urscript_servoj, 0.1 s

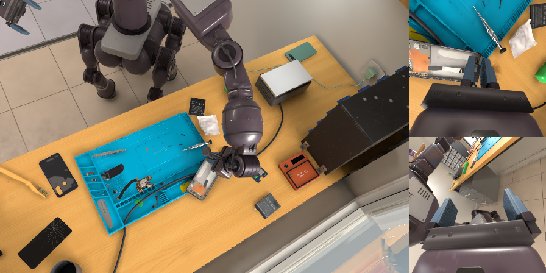R joints -4 51 17 144 -59 46 -30, 428 -224 138, 27 95 -15, 72 -30 -62, 94. L joints 92 74 -77 34 -51 102 -122, 724 570 56, -29 -51 -81, -95 24 19, 15. Torso joints 96. Camera 1156 505 1077, -45 1 -89, -25 96 13
servoj([-0.0635, 0.8965, 0.2998, 2.5049, -1.0301, 0.8089, -0.5149]) # right
rq_move(0) # right
servoj([1.6061, 1.2873, -1.3453, 0.5954, -0.8958, 1.7741, -2.1245]) # left
rq_move(213) # left
set_torso([0.096])

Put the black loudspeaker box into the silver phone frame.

servoj([1.6066, 1.2693, -1.3454, 0.5610, -0.8976, 1.7862, -2.1498]) # left
rq_move(221) # left
